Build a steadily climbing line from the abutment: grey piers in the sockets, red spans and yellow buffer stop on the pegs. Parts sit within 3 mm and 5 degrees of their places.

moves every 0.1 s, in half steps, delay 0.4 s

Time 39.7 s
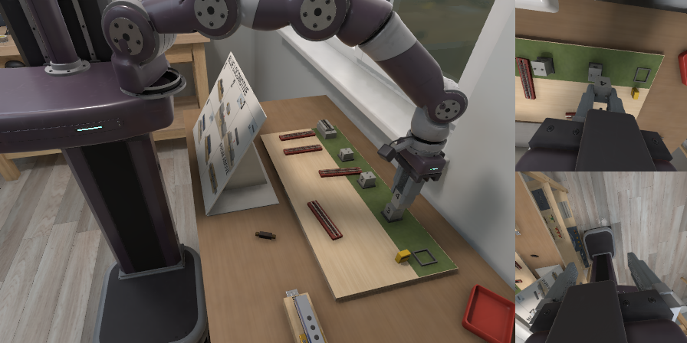C539 R399550313500600499403499477094e363459362 L582617375501600500522500402027e523525384

hold
hold
B501500500
B509500500
L496498499 B524500502
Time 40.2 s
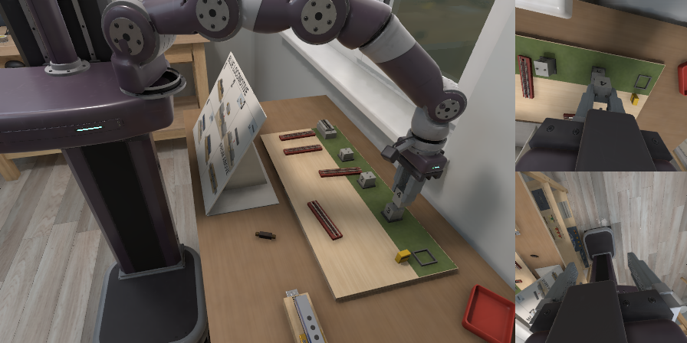C539 R399550313500600499403499477094e363459362 L583618376501600500525500403027e523526385

B539500504
B548500504
B550500504
B546500504
B535500503
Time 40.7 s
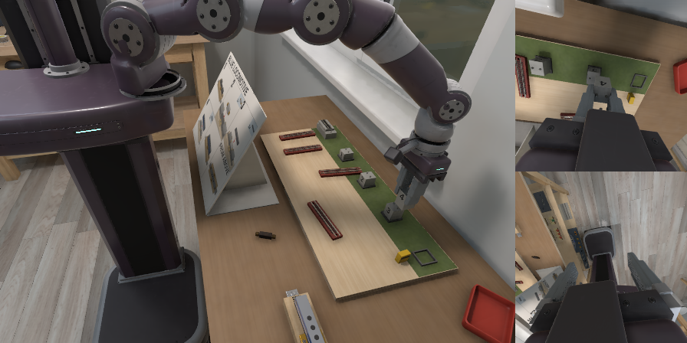C539 R400549309500600499403499477094e364459358 L584617372501600499525499403027e524526381

B518500501
hold
hold
hold
hold
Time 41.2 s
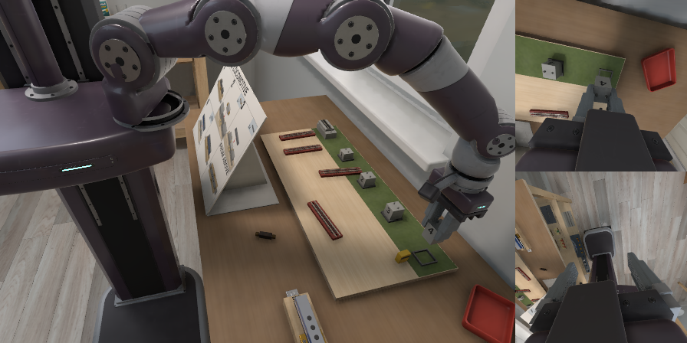C539 R408550283499600500403499476094e370459334 L590618349501600501526501404027e530525358

hold
hold
hold
hold
hold
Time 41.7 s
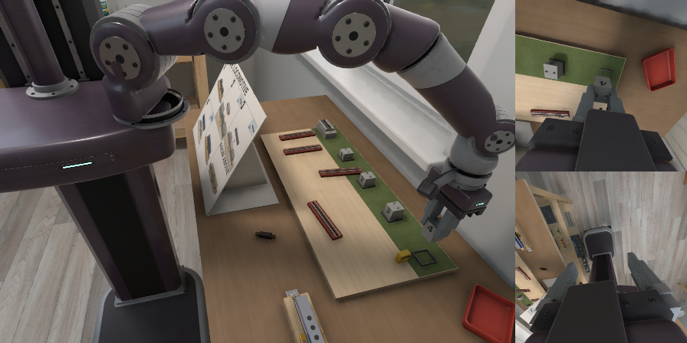C539 R407550285500600500403499476094e371459333 L590618351501600500526500404027e530526358

hold
hold
hold
hold
L496506499
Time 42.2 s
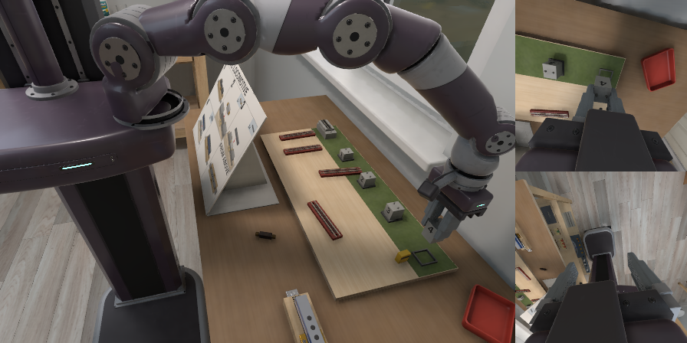C539 R407550285500600499403499476094e371459333 L590618351501600500526500404027e530526358

L497516497
L497520495
L497520493
L497520493500502500500
L497520495
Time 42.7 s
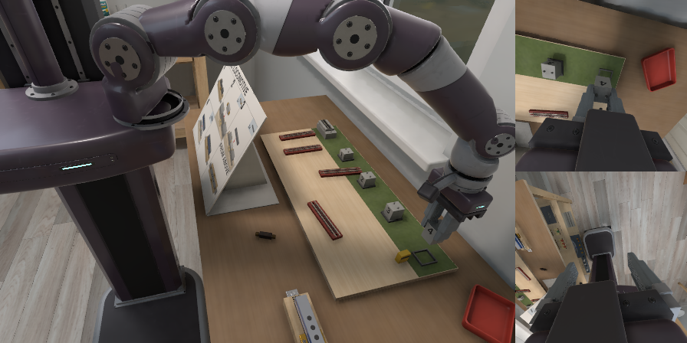C539 R407550285500600499403499476094e371459333 L590620350501600500526500404027e530527358

L497520495
L497520495
L498516498500502498500
L498512498
L498510500
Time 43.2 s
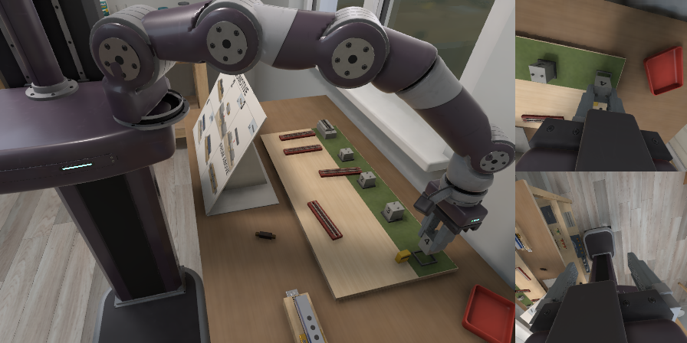C539 R407550285500600499403499476094e371459333 L590626348501600500525500403027e531533357

L498508502
L498506502
L498506502
L496506501
L498504502
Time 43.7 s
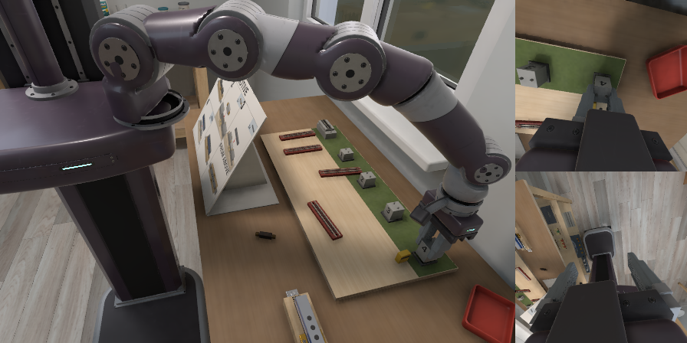C539 R407550285500600499403499476094e371459333 L590630348501600501525500403027e531537356

L498500502
hold
hold
hold
L498500500500500500513
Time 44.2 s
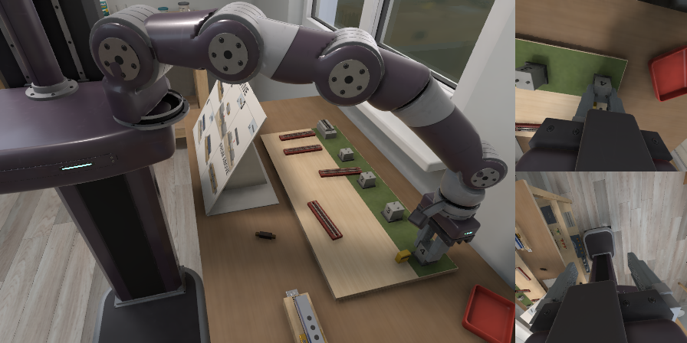C539 R407550285500600499403499476094e371459333 L590632348501600501525500403027e531539357

hold
hold
L498496502
hold
hold
hold
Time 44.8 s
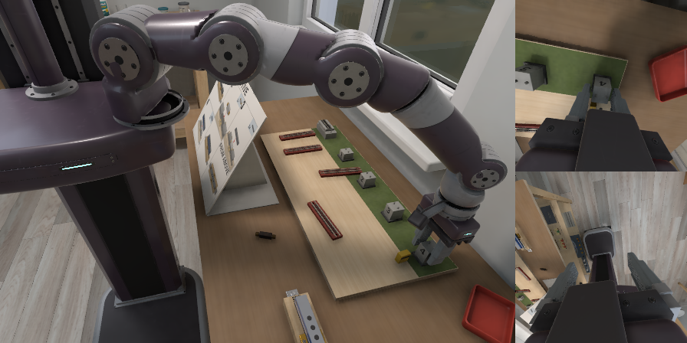C539 R407550285500600499403499476094e371459333 L590632348501600501525500403040e531539356

hold
L498482502
L497466503
L491448521
L482442543
L472448572500504502500
L461462594500506502506
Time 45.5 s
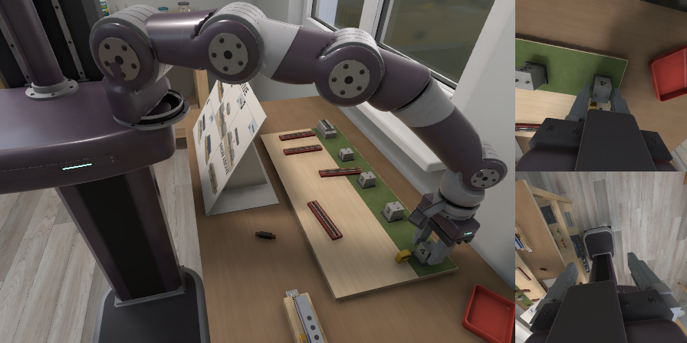C539 R407550285499600499403499476094e371459333 L590631348501600501525500403040e531538356

L456478607500504502500
L455492609500504502500
L457498611502506502500
L457498609502506502500
L456498607
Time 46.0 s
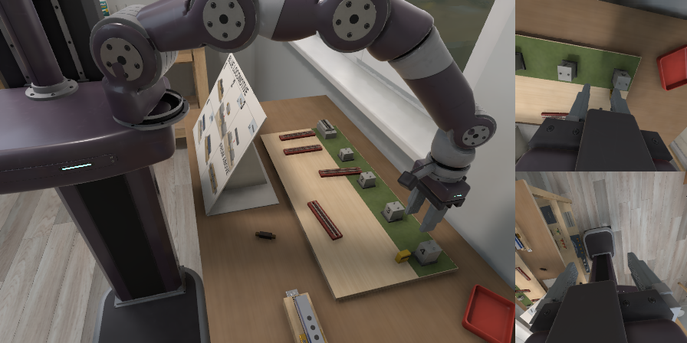C539 R407550285499600500403499476094e371459333 L585619361501600500522500403045e529520364

L455500609500504500500
L455506611502506500500
L458514607502506500500
L459532601
L464544588502504500500
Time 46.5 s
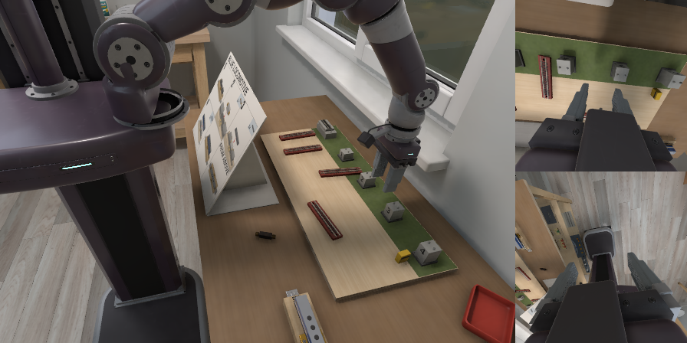C539 R407550285500600500403499476094e371459333 L572619393500600499518499402046e524511385

L477538558
L488524528
hold
L498500502
hold
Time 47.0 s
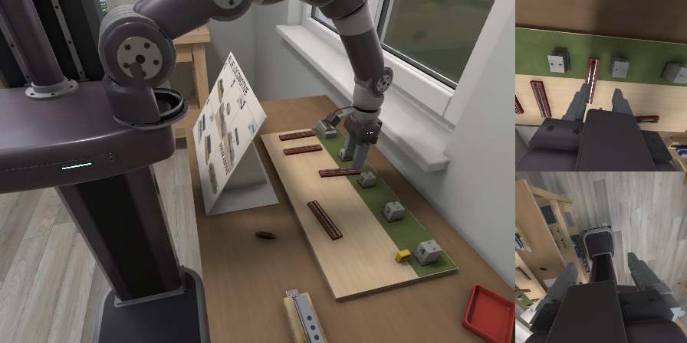C539 R407550285500600499403499476094e371459333 L563625416500600499514499401046e521516399

hold
L498506500
L498514500
L498524500
L498528500
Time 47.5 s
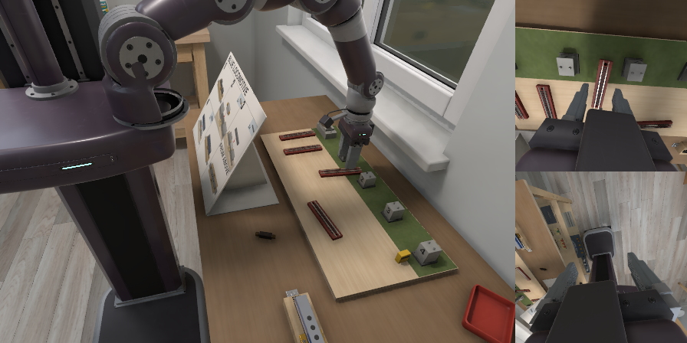C539 R407550285500600499403499476094e371459333 L562628420500600500513500401046e521518401

L498528500
L498522500
L498516498
L498510498
L498506500
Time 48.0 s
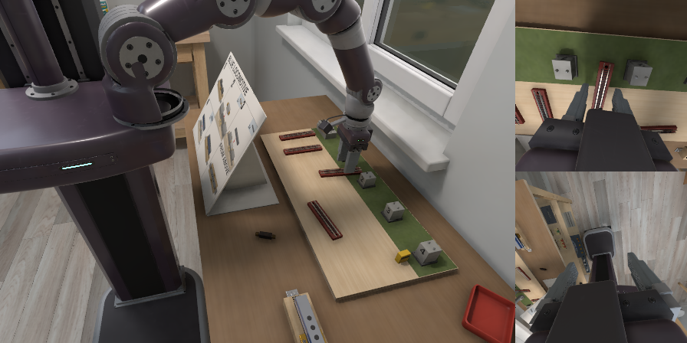C539 R407550285500600499403499476094e371459333 L562634420500600500513500401046e522524402

hold
hold
L498498500500500500469
hold
hold
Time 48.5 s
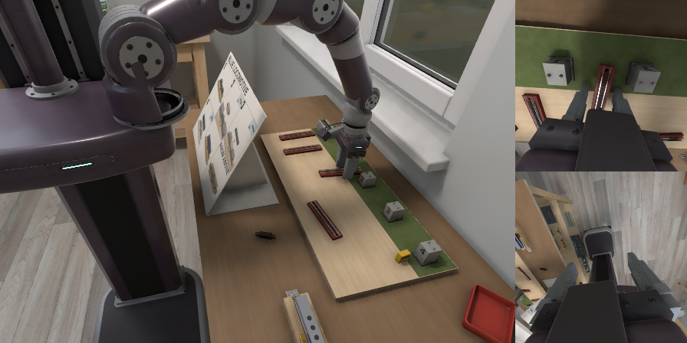C539 R407550285500600499403499476094e371459333 L562638420500600500513500401046e522527402

hold
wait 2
L500482502500506500500
L500466508500512500500
L499450522500530500500
L498442534500548500500
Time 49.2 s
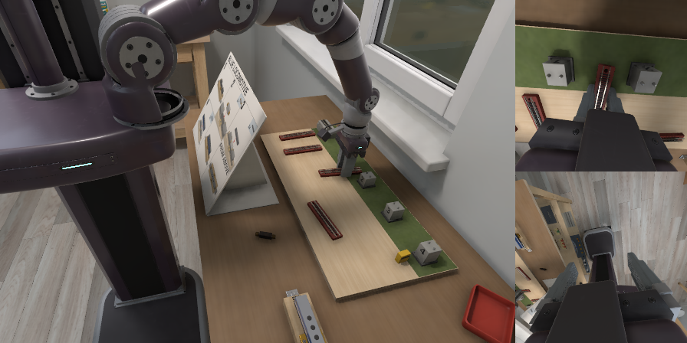C539 R407550285500600499403499476094e371459333 L562638420500600500513500401025e522527402

L501448543500558500500
L500464545500562500500
L504480548500566500500
L502492548500564500500
L500498545500564498500
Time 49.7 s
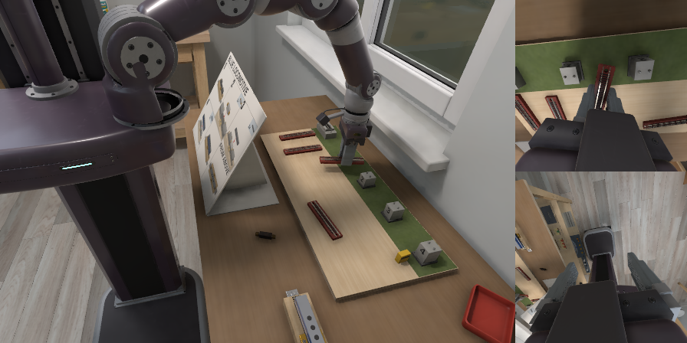C539 R407550285500600499403499476094e371459333 L562628425500600500492500400025e520520404

L500498545498564498500
L502498546498564498500
L502500546497564497500
L501504543497560495500
L500506539499554496500
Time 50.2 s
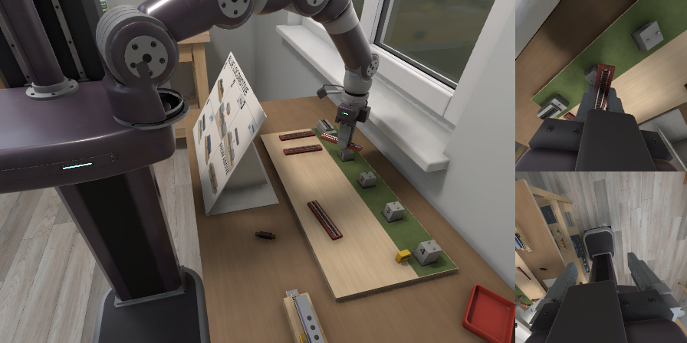C539 R407550285500600499403499476094e371459333 L562624439500600499433499426025e518523411

L500506527501538496500
L499506512500520498500
hold
L498500500
hold
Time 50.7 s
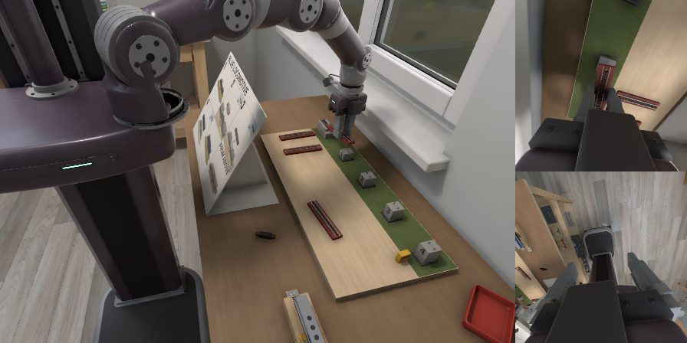C539 R407549285500600499403499476094e371459333 L563625449500600496406499467025e516531417

hold
hold
hold
L499496496
hold
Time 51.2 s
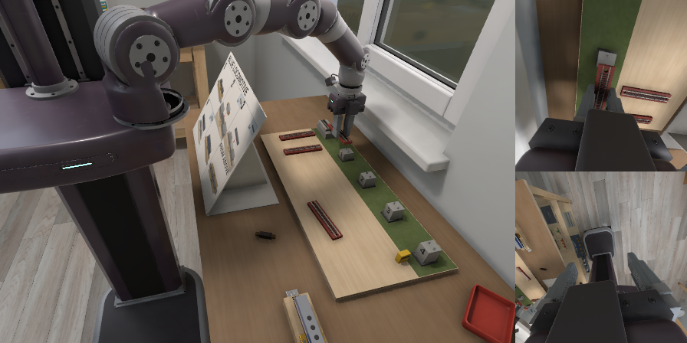C539 R407550285500600499403499476094e371459333 L563626451501600496403500475025e516533417

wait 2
L498504498
L498508498502502500500
L498510500
L498510500
L498510498
